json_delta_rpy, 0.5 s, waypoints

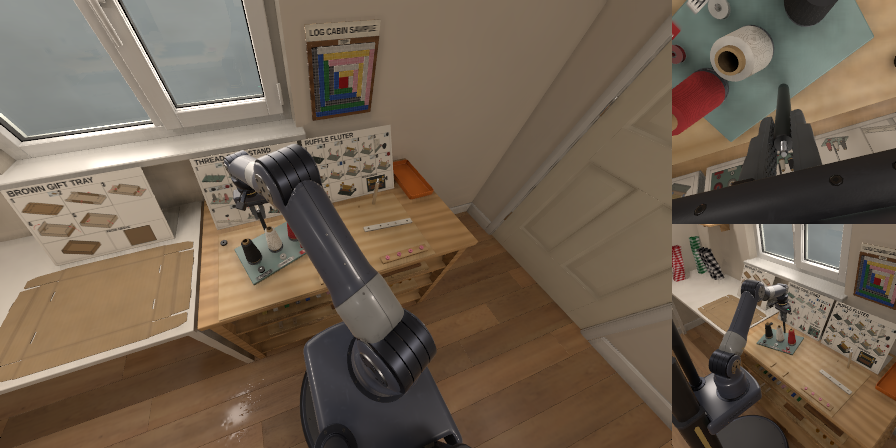R 622 232 904, 0 0 -100, 4 100 0, 15. Base. Camera 14 131 1533, 60 -19 -78, -31 -95 0

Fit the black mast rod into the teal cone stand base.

{"arm": {"position": {"x": -0.7, "y": 0.4, "z": -11.5}, "rotation": {"roll": 0.3, "pitch": -0.6, "yaw": 0.0}, "grip": 0.07}, "base": {"forward": -0.2, "left": 0.0, "turn_left": 0.0}}
